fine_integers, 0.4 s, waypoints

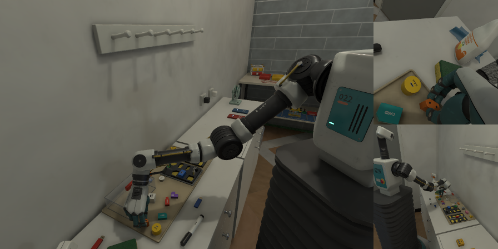R 574 -237 857, 0 0 -100, 44 90 0, 11, tips 15 33 124, 24 59 126, 6 60 125, -10 40 63, -21 40 57. Base. Camera 545 267 1487, -26 -86 -45, -95 30 -3
57350,-23676,85717,-7067,-30604,-15,1146,1495,3286,12406,2420,5900,12568,648,5963,12534,-978,4014,6339,-2134,3951,5659,0,0,0

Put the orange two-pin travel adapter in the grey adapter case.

54743,-26296,87646,-10127,-29708,-26,0,1681,4612,12025,2251,5149,12307,626,5313,12268,-973,4014,5864,-2054,4056,5344,11,17,0
